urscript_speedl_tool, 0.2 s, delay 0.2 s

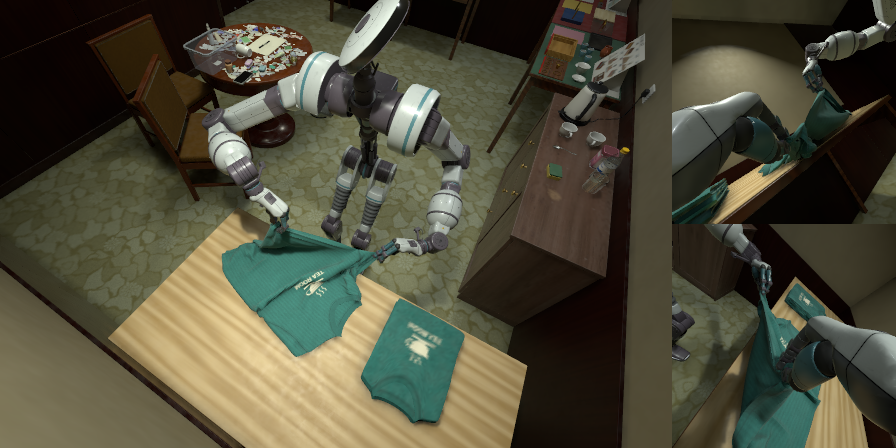R -183 1008 680, -6 99 -9, 86 1 -50, 0, tips 15 58 150, 30 71 156, 5 76 157. L 242 1158 622, -79 55 -28, 52 84 18, 0, tips 23 -60 151, 31 -75 158, 7 -52 149. Base. Camera 2012, 4 83 56, 100 -5 0

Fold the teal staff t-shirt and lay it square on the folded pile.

speedl(in_tool([0.010, 0.018, 0.008, 0.00, 0.00, 0.00]), a=5) # right
rq_move(255) # right
set_thumb([0.000, 0.000, 0.000]) # right
set_index([0.000, 0.000, 0.000]) # right
set_middle([0.000, 0.000, 0.000]) # right
speedl(in_tool([0.015, 0.011, 0.000, 0.00, 0.00, 0.00]), a=5) # left
rq_move(255) # left
set_thumb([0.000, 0.000, 0.000]) # left
set_index([0.000, 0.000, 0.000]) # left
set_middle([0.000, 0.000, 0.000]) # left
set_base([0.000, 0.000, 0.00])
